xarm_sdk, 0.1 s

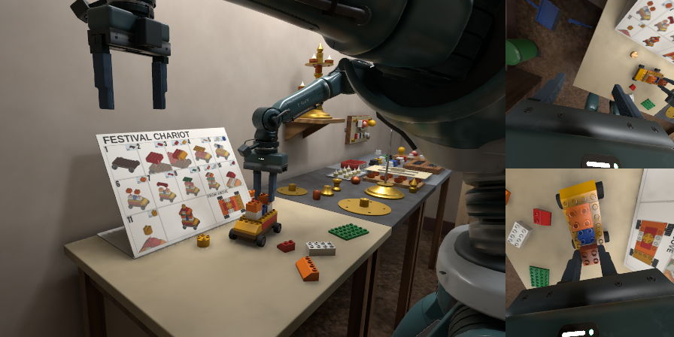R 459 -54 100, -1 1 -100, 98 20 -1, 30. L 423 332 344, 1 0 -100, 19 -98 0, 88. Base. Camera -24 586 346, 62 -76 -21, -77 -64 3
right.set_servo_cartesian([458.5, -54.3, 99.6, -179.4, -0.7, 101.4])
right.set_gripper_position(234)
left.set_servo_cartesian([422.9, 332.1, 344.4, 180.0, -0.5, 11.1])
left.set_gripper_position(683)
base.move(0.0, 0.0, 0.0)

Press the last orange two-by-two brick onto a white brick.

right.set_servo_cartesian([458.5, -54.4, 95.7, -179.3, -0.7, 101.5])
right.set_gripper_position(8)
left.set_servo_cartesian([423.1, 332.1, 344.2, 179.9, -0.6, 11.1])
base.move(0.2, 0.0, 0.0)
